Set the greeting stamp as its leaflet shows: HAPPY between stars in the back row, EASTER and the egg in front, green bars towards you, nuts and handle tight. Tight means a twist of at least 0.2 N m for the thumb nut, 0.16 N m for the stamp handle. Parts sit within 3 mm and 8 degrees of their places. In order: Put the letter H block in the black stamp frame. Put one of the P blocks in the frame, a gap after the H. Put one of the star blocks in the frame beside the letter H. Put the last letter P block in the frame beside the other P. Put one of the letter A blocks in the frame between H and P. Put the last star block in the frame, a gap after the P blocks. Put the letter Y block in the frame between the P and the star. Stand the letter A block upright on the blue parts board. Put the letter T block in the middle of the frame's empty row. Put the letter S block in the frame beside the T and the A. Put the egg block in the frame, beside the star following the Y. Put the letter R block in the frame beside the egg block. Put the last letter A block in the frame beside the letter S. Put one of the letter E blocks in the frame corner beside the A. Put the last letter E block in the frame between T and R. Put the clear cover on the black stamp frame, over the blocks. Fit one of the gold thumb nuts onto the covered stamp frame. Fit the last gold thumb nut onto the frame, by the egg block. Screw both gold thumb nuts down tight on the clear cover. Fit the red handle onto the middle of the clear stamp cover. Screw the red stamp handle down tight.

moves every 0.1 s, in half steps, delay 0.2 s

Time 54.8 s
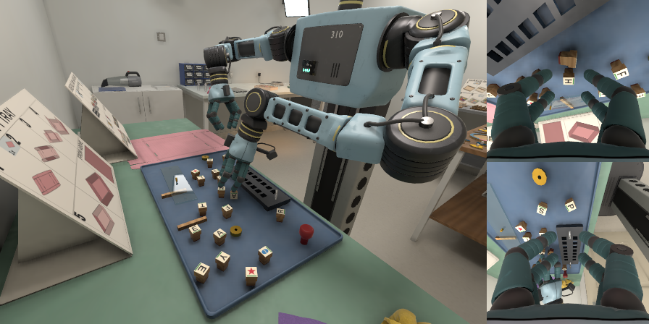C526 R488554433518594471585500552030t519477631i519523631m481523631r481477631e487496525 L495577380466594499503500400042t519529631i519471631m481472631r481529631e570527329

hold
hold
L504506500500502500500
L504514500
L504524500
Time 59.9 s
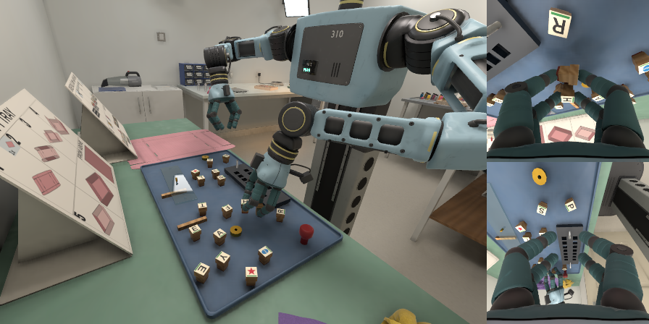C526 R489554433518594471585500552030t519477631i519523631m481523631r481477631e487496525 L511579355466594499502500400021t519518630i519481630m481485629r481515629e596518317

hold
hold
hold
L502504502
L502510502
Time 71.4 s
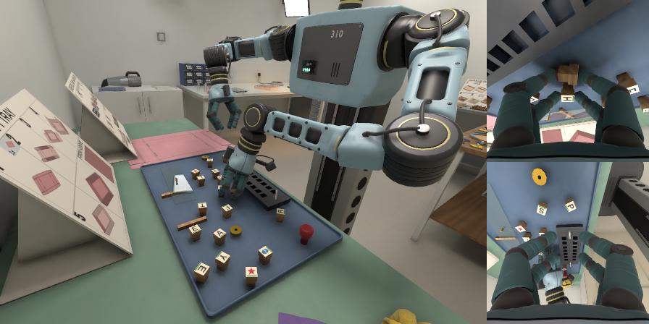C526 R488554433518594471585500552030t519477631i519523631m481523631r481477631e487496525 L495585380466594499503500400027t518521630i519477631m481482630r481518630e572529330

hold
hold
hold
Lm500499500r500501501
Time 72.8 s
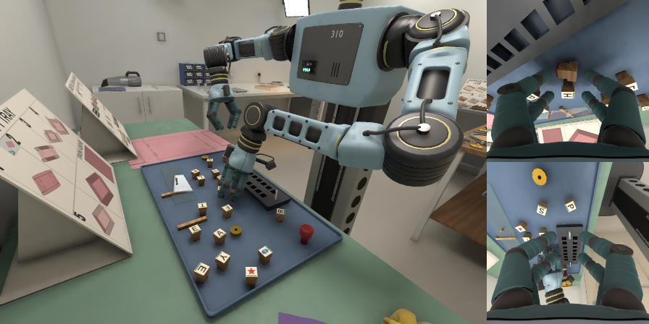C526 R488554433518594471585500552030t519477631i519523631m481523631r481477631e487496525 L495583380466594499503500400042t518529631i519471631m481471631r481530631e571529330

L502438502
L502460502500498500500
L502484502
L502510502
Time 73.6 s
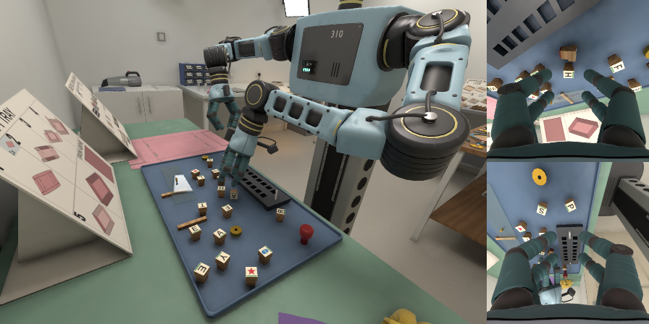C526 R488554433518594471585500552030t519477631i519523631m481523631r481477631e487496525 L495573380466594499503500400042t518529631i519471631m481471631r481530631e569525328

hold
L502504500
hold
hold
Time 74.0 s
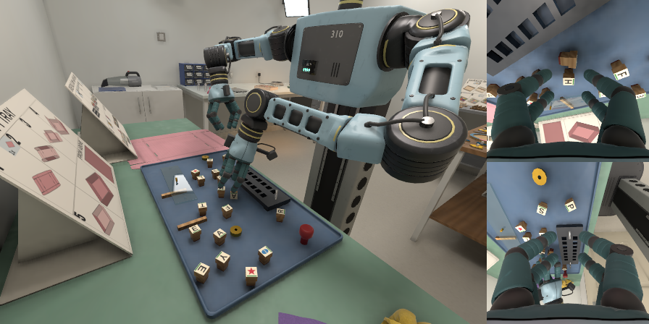C526 R488554433518594471585500552030t519477631i519523631m481523631r481477631e487496525 L495577380466594499503500400042t518529631i519471631m481471631r481530631e570526329

hold
L504506500
L504514500500502500500
L504524500
L502530500
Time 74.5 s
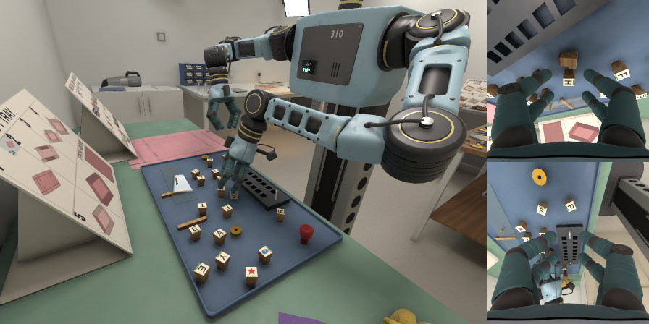C526 R488554433518594471585500552030t519477631i519523631m481523631r481477631e487496525 L495577381466594499503500400042t518529631i519471631m481471631r481530631e570527329

L502530500
L502528500
L502522500
L502516500
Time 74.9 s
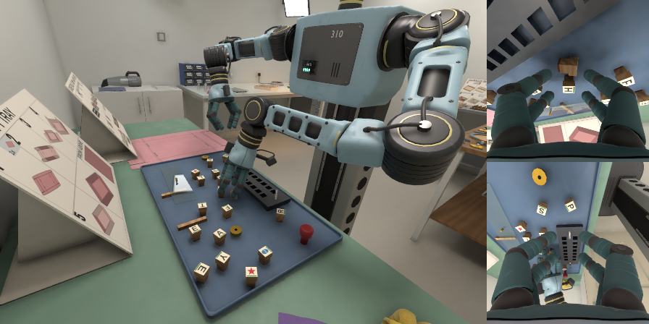C526 R488554433518594471585500552030t519477631i519523631m481523631r481477631e487496525 L495582380466594499503500400042t518529631i519471631m481471631r481530631e571528330

hold
hold
L502502500
hold
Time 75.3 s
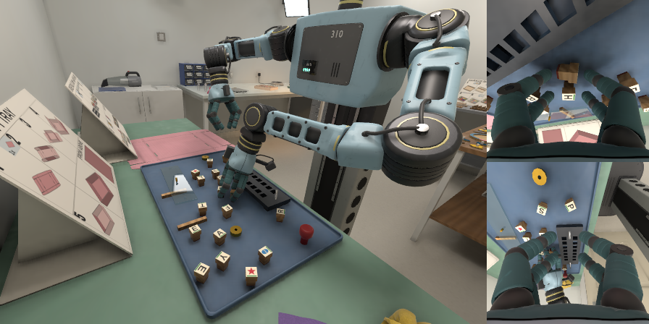C526 R488554433518594471585500552030t519477631i519523631m481523631r481477631e487496525 L495585380466594499503500400042t518529631i519471631m481471631r481530631e571529330

hold
hold
Lt500493500i500506500m500506500r500493500
Lt500488500i500512500m500512500r500488500
Lt500491500i500509500m500509500r500491500
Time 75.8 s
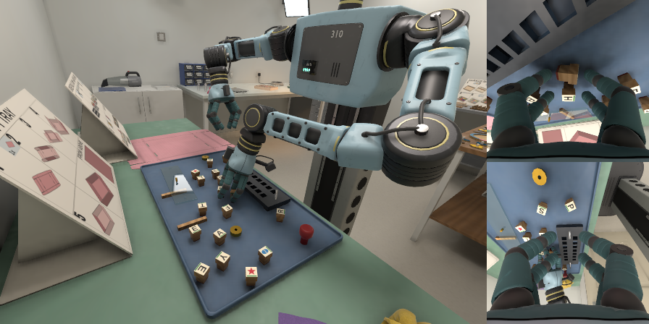C526 R488554433518594471585500552030t519477631i519523631m481523631r481477631e487496525 L495585380466594499503500400042t518529631i519471631m481471631r481530631e571529330

Lt500492497i500512497m500512497r500488496
Lt500484493i500524490m500524490r500476489
Lt500477489i500534483m500531483r500468483
Lt500484494i500525489m500520491r500480491
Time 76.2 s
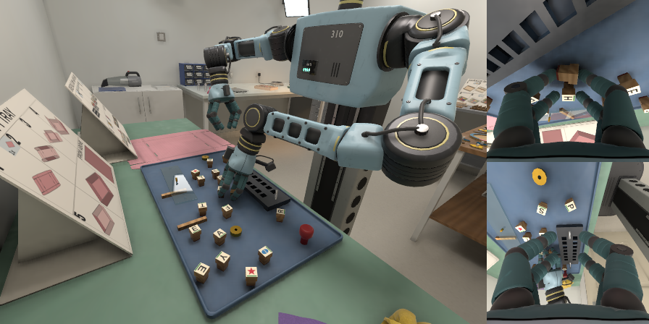C526 R488554433518594471585500552030t519477631i519523631m481523631r481477631e487496525 L495585380466594499502500400025t518520631i519479631m481481631r481519631e571529330

Lt500484494i500526489
Lm500520491r500480491
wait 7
L504498500
L504486500
L504470500
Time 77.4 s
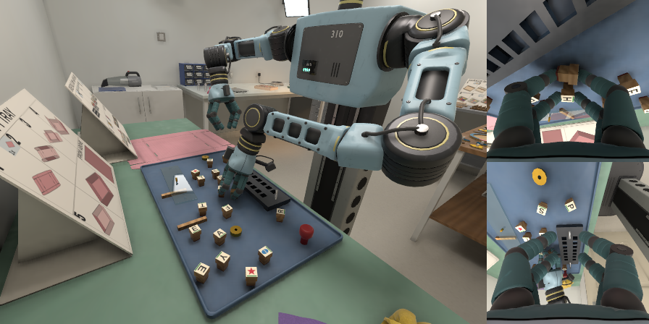C526 R488554433518594471585500552030t519477631i519523631m481523631r481477631e487496525 L495585380466594499503500400022t518518630i519480630m481485629r481515629e571529330

L502446500
L504426498
L512416482t500483494i500528487m500522490r500478490
L524420465t500481492i500531484m500525487r500475487e516462464
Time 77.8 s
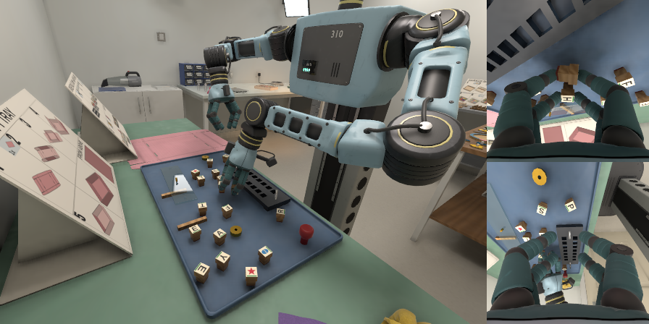C526 R488554433518594471585500552030t519477631i519523631m481523631r481477631e487496525 L495580380466594499502500400022t518518630i519480630m481485629r481515629e571528330

L541438437t500478490i500534481m500528484r500472485
L556458413i500535480m500529483r500471484
L566484396i500535481m500529484
L570504391
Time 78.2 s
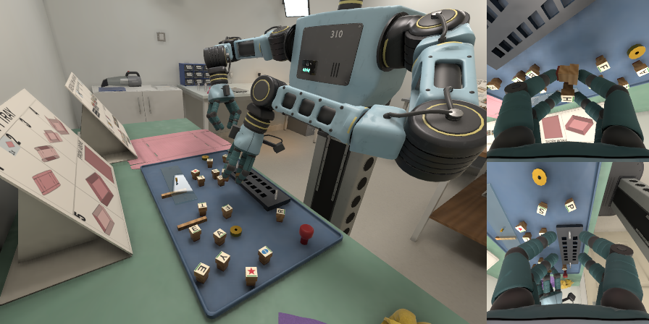C526 R488554433518594471585500552030t519477631i519523631m481523631r481477631e487496525 L499568374466594499502500400022t518518630i519481630m481485629r481515629e573523325

L560528409
L546546430t500480492i500531484m500526487r500475487
L529558458t500485495i500525489m500519492r500481492
L516562478
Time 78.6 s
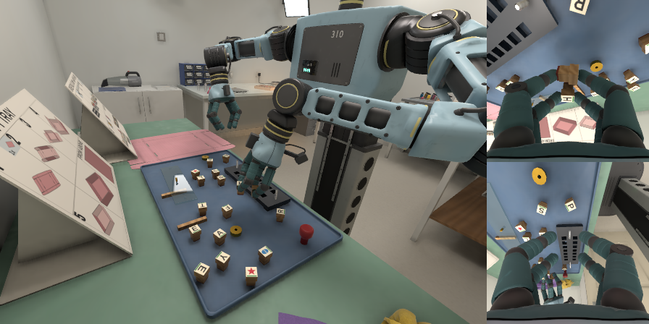C526 R489554433518594471585500552030t519477631i519523631m481523631r481477631e487496525 L509569359465594500502501400021t518518630i519481630m481485629r481515629e590518317

L507556491m500519491
L504544498t500483494i500526488m500521490r500479491
Lt500481492i500529486m500524488r500477488
Lt500485495i500524490m500518492r500482492
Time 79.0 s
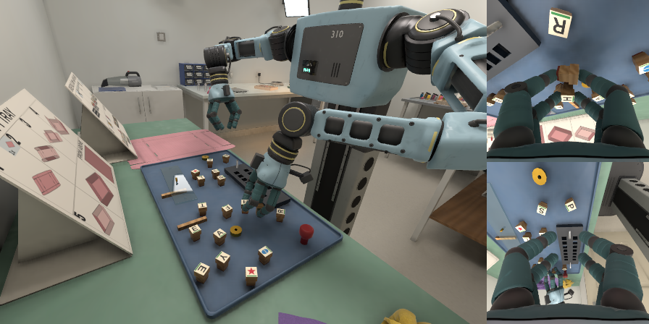C526 R489554433518594471585500552030t519477631i519523631m481523631r481477631e487496525 L511579355466594500502500400022t518519630i519481630m481485629r481515629e596518317

Li500523490
L502502500t500486495
Lm500517492r500483493
hold
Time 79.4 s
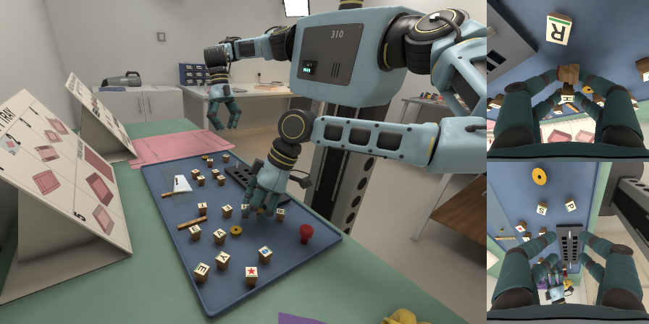C526 R489554433518594471585500552030t519477631i519523631m481523631r481477631e487496525 L511581355466594499502500400022t518519630i519481630m481485629r481515630e596520317

hold
L502502502
L500508502
L500512502
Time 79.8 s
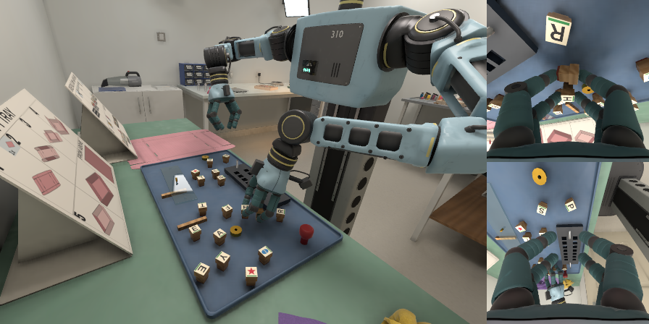C526 R489554433518594471585500552030t519477631i519523631m481523631r481477631e487496525 L511581355466594499502500400022t518519630i519481630m481485629r481515630e596520317

L500516500
L502514500e498500500
L502512500e498498498
hold
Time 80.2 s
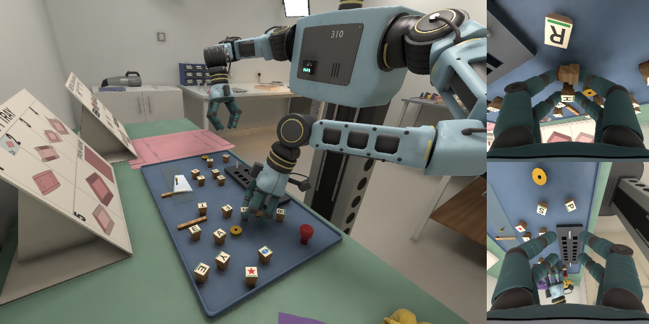C526 R489554433518594471585500552030t519477631i519523631m481523631r481477631e487496525 L511584355466594499503500400022t518519630i519481630m481485629r481515630e596520318

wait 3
Lt500491497i500515495m500511496r500489496
Lt500498499i500504499m500503499r500497499
Lt500502500i500498500m500498500r500502500
Lt500503500i500496500m500496500r500503500
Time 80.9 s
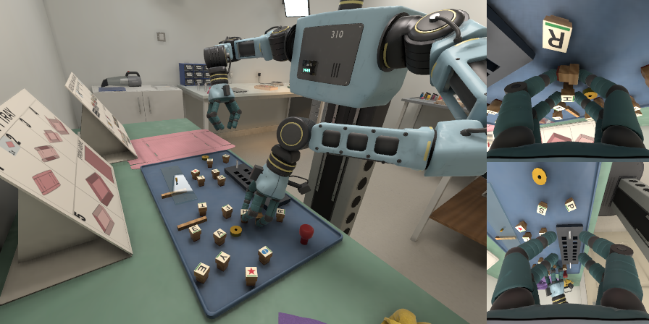C526 R489554433518594471585500552030t519477631i519523631m481523631r481477631e487496525 L511585355466594499502500400023t518519630i519480630m481485630r481516630e595520317

Lt500506500i500493500m500492500r500508500
Lt500509500i500491500m500489500r500512500
Lt500506500i500494500m500491501r500510501
Lm500494501
Lm500497501
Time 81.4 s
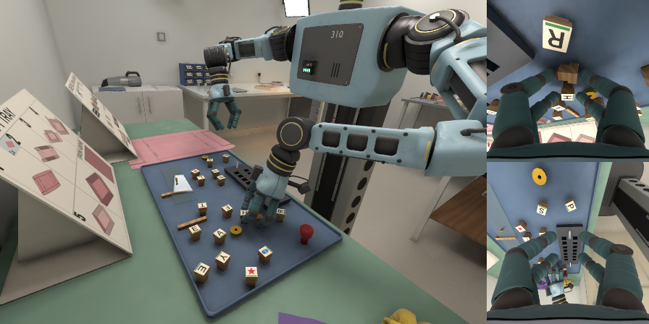C526 R489554433518594471585500552030t519477631i519523631m481523631r481477631e487496525 L511585355466594499502500400035t518526631i519474631m481478630r481523630e595520317

hold
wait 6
L502486502
L502472502
L502452502
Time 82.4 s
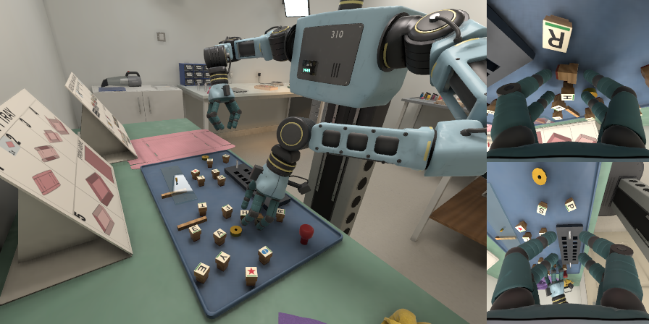C526 R489554433518594471585500552030t519477631i519523631m481523631r481477631e487496525 L511585355466594499502500400042t518529631i519471631m481472631r481529631e595520317

L502438500
L502432500
L500438502
L500460502
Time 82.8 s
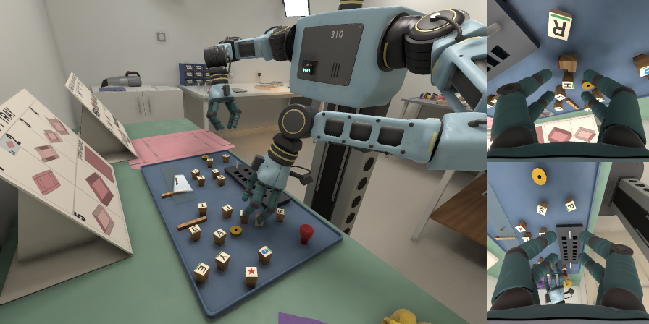C526 R489554433518594471585500552030t519477631i519523631m481523631r481477631e487496525 L511577355466594499503500400042t518529631i519471631m481472631r481529631e596518316

L500484502
L502510500500498500500
L502526502
L502534502
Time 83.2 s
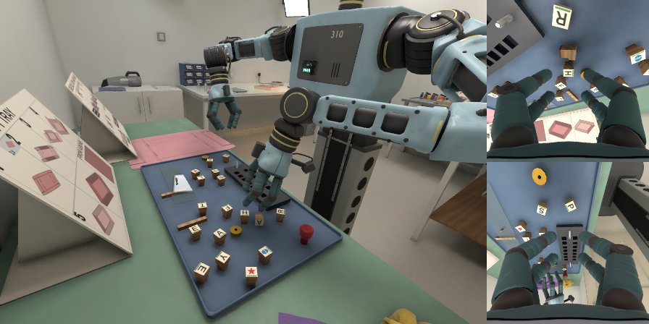C526 R489554433518594471585500552030t519477631i519523631m481523631r481477631e487496525 L511571355466594499503500400042t518529631i519471631m481472631r481529631e595516316

L502530502
L502520500
hold
hold
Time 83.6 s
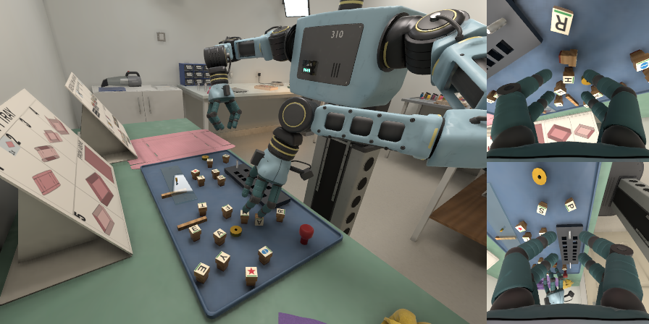C526 R489554433518594471585500552030t519477631i519523631m481523631r481477631e487496525 L511576355466594499503500400042t518529631i519471631m481472631r481529631e595518316

hold
hold
L502508502
L502516500498502500500
L502524500
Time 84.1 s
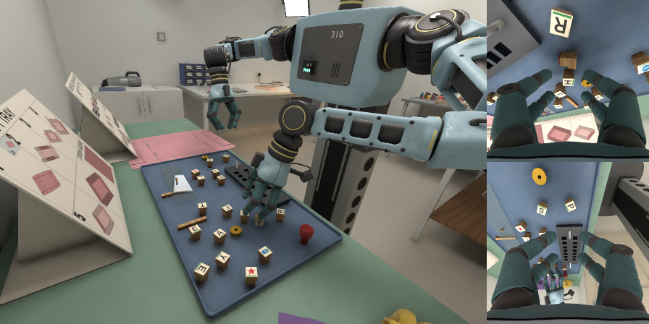C526 R489554433518594471585500552030t519477631i519523631m481523631r481477631e487496525 L511577355466594499503500400042t518529631i519471631m481472631r481529631e596518316

L502528500
L500530502
L500528502
L502524500
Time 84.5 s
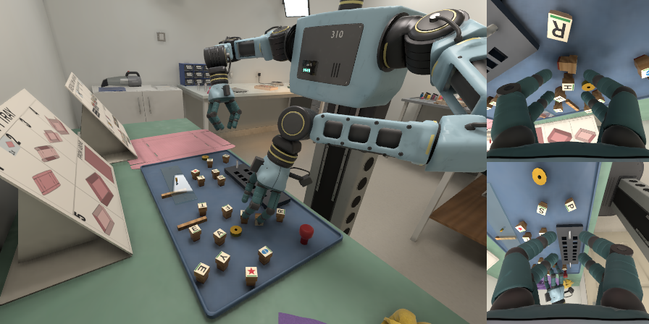C526 R489554433518594471585500552030t519477631i519523631m481523631r481477631e487496525 L511580355466594499503500400042t518529631i519471631m481472631r481529631e596519317

L502516502
L502510500
hold
hold
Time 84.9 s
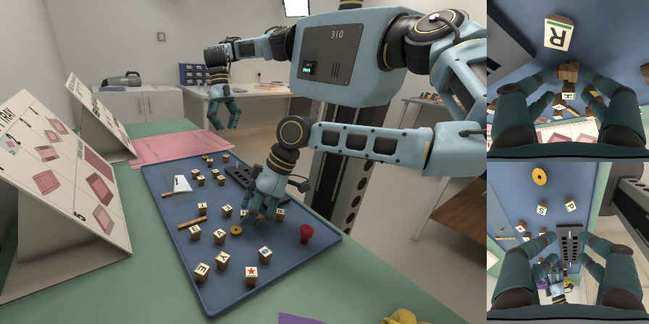C526 R489554433518594471585500552030t519477631i519523631m481523631r481477631e487496525 L511585355466594499502499400042t518529631i519471631m481472631r481529631e595521318

hold
hold
Lt500489500i500511500m500511500r500488500
hold
Lt500490500i500511500
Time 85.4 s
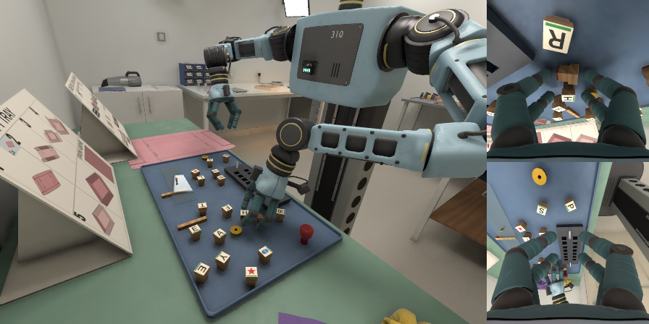C526 R489554433518594471585500552030t519477631i519523631m481523631r481477631e487496525 L511585355466594499503499400041t518529631i519471631m481472631r481529631e595521318

Lt500494499i500510498m500511497r500489497
Lt500485494i500525490m500523490r500477490
Lt500477488i500536479m500533480r500467480
Lt500479490i500532483m500528485r500472484
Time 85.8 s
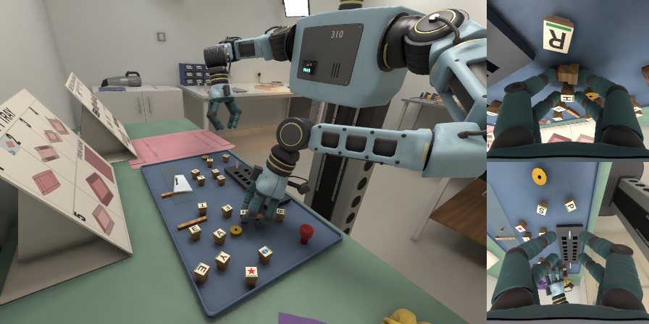C526 R489554433518594471585500552030t519477631i519523631m481523631r481477631e487496525 L511585355466594499503499400024t518520631i519479631m481483630r481516630e595521318

L502500502t500482492i500530485m500525487r500475487
Lr500475486
Lt500481492i500531484m500526486r500474486
hold
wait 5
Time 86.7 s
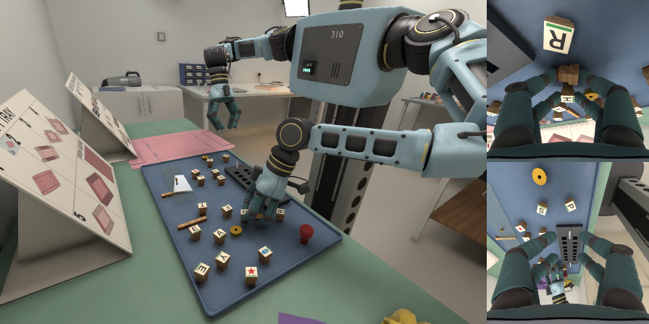C526 R489554433518594471585500552030t519477631i519523631m481523631r481477631e487496525 L511585355466594499503499400022t518518630i519481630m481485629r481515630e595521318

L502492500
L502478500e499486492
L502456500
L502436500
L495422511
L487416524
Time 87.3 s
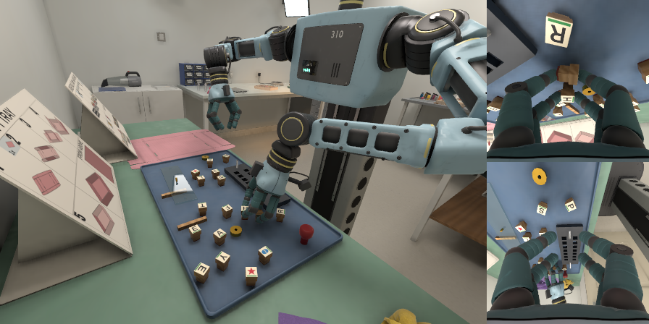C526 R489554433518594471585500552030t519477631i519523631m481523631r481477631e487496525 L511581355466594499503499400022t518518630i519481630m481485629r481515630e595520317

L472426550
L454446576502500500500
L441470595e395526536
L434494606e387530551
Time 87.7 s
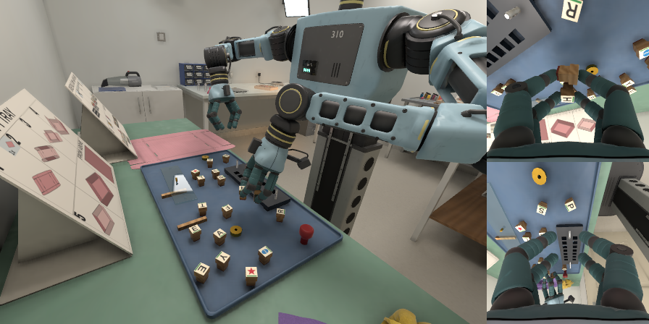C526 R489554433518594471585500552030t519477631i519523631m481523631r481477631e487496525 L509569359466594499503499400022t518518630i519481630m481485629r481515630e592517316

L441514599
L453534582
L470550556500502502500t500480491i500532483
L486562532
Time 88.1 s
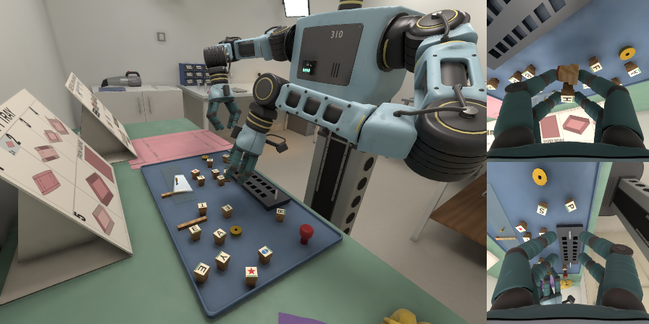C526 R488554433518594471585500552030t519477631i519523631m481523631r481477631e487496525 L498569375466594499503500400022t518518630i519481630m481485629r481515630e575522323

L495560513
L500552504
L502536500
hold
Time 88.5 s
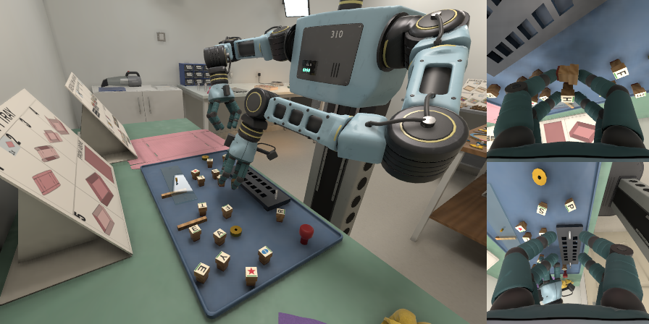C526 R488554433518594471585500552030t519477631i519523631m481523631r481477631e487496525 L495578380466594499502500400021t518518630i519481630m481485629r481515630e570526329

L504510500
hold
hold
hold
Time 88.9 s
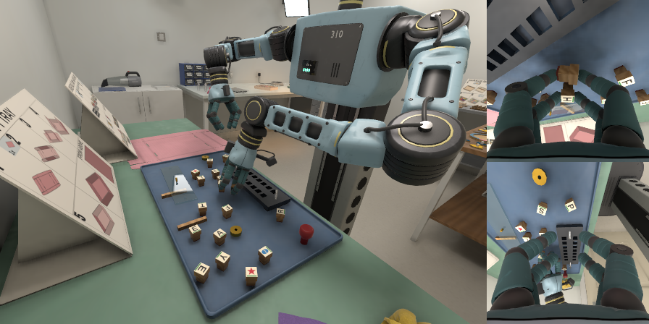C526 R488554433518594471585500552030t519477631i519523631m481523631r481477631e487496525 L495581380466594500502500400021t518518630i519481630m481485629r481515630e571528329

hold
L502504498
L502510498
L502514498
L502516500
L502514500
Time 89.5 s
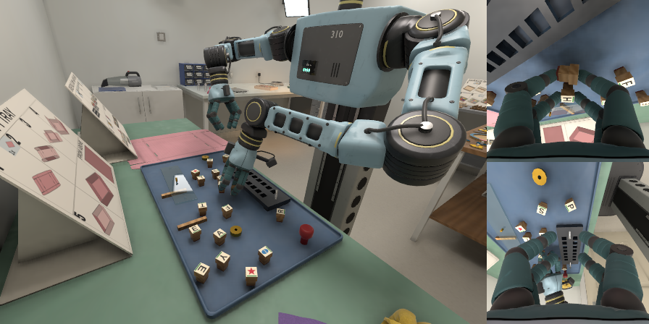C526 R488554433518594471585500552030t519477631i519523631m481523631r481477631e487496525 L495582380466594500502500400021t518518630i519481630m481485629r481515630e571528330

L502510500
L502506500
hold
hold
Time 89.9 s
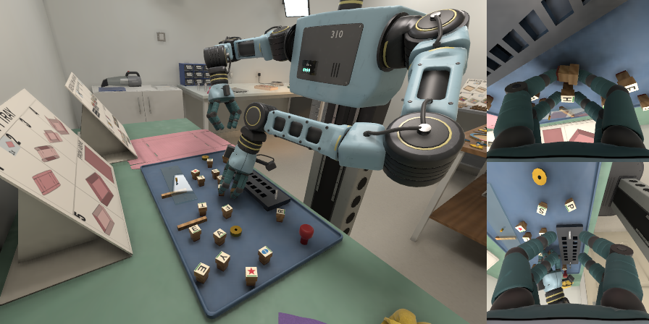C526 R488554433518594471585500552030t519477631i519523631m481523631r481477631e487496525 L495584380465594499502500400021t518518630i519481630m481485629r481515630e572529330

hold
Lt500485494i500525488m500520491r500480490
Lt500495498i500509497m500507497r500493497
Lt500501500i500499500m500499500r500501500
Lt500503500i500497500m500497500r500503500
Lt500504500i500495500m500495500r500505500
Lt500509501i500491500m500488501r500512501
Li500493500
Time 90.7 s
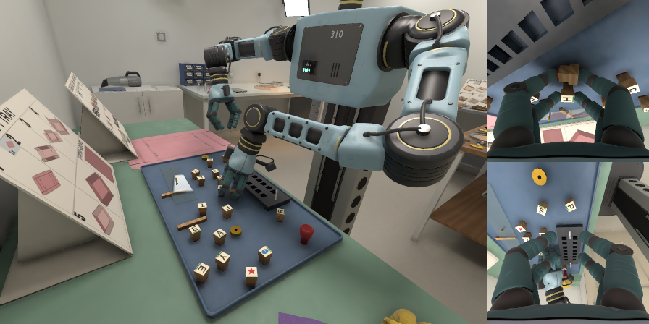C526 R488554433518594471585500552030t519477631i519523631m481523631r481477631e487496525 L495585380465594500502500400026t518521630i519478631m481483630r481517630e572529330

Lt500505501m500492501
Li500499500
hold
hold
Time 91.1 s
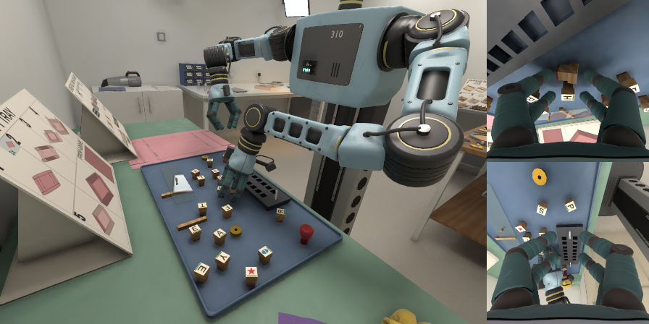C526 R488554433518594471585500552030t519477631i519523631m481523631r481477631e487496525 L495585380465594500502500400041t518529631i519471631m481473631r481527631e572529330

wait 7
L502486500
L502472500
L502450500
L502436500
